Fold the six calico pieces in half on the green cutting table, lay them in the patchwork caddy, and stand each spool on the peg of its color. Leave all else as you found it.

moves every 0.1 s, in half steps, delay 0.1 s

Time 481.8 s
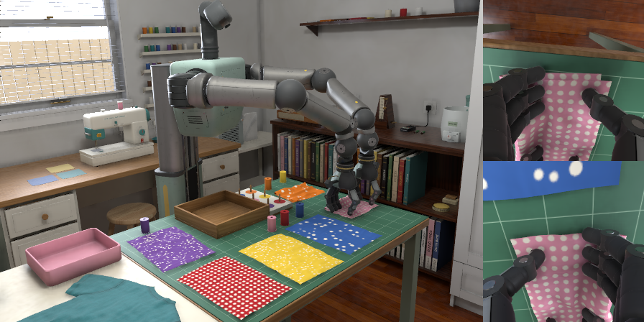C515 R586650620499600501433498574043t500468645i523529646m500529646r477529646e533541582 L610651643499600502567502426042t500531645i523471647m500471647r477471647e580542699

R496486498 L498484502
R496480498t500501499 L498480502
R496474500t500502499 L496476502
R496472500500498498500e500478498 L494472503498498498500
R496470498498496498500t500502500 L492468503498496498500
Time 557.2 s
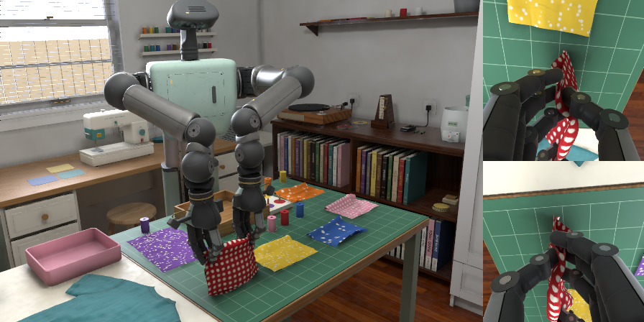C515 R472629499506600501433503574000t500487645i523495644m500504648r477495645e415530545 L498630521498600495567497426000t500506645i523490645m500490648r477505645e539532582

R481518524502500502500 L481518522500500502500
R481518522 L482520522
R482520522 L484520522502500502500
R482522522 L484522522
R482522520502500502500 L482522520
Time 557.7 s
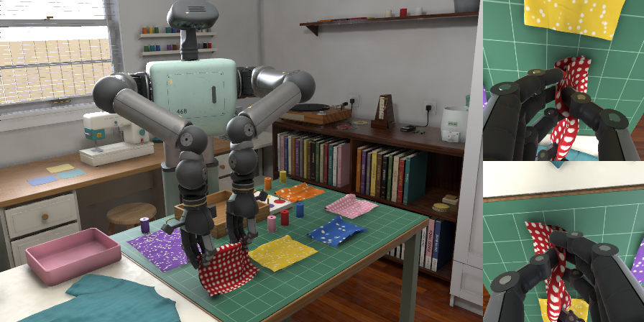C515 R468634504505600502433502574000t500487645i523495644m500504648r477495645e409532544 L494635526497600496567499426000t500506645i523490645m500490648r477505645e540536582

R484522520 L482522520
R484522522 L484522522
R482520522 L484520522500500502500
R482520522 L484520520
R482520520 L482518520
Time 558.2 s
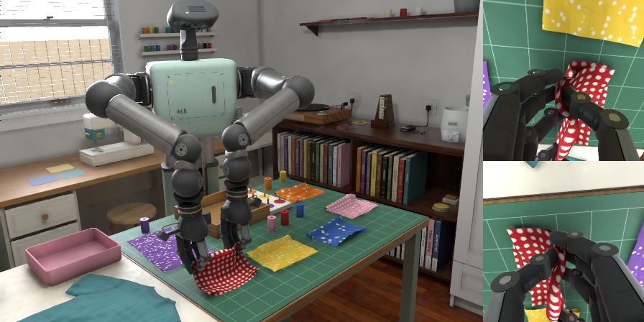C515 R463641509504600503433500574000t500487645i523495644m500504648r477495645e404535543 L489642531496600496567500426000t500506645i523490645m500490648r477505645e540540582

R482518522 L482520522502500500500
R481516522 L483518524
R482516522 L483516524
R481516524 L481516524
R483514524 L482514522
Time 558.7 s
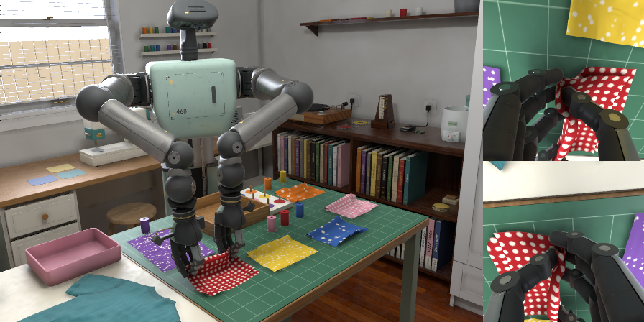C515 R458647515504600503433500574000t500487645i523495644m500504648r477495645e398537543 L484647537496600497567500426000t500506645i523490645m500490648r477505645e538543582

R486510520 L484510518
R489506513 L488506514e492504497
R491504511 L493504511e494498499
L499502506
L500500504
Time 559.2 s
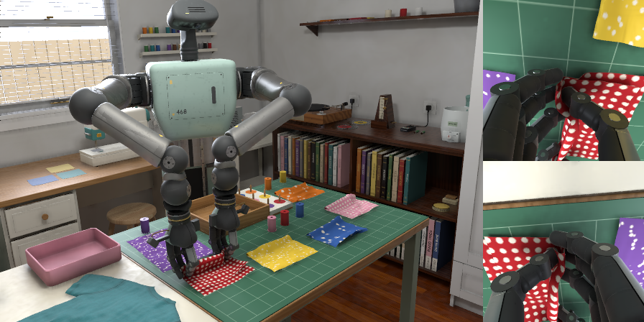C515 R455649518504600503433500574000t500487645i523495644m500504648r477495645e395537543 L481649540496600497567500426000t500506645i523490645m500490648r477505645e537544581

hold
hold
R500498502
hold
hold
R502498502
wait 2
